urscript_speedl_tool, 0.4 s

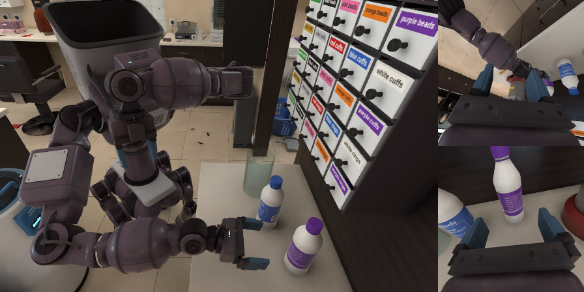R 121 555 309, 99 15 -1, -1 1 -100, 94. L -190 368 425, 8 96 -28, 84 9 53, 62. Camera 663, 2 61 79, 100 -3 0

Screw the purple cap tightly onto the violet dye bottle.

halt
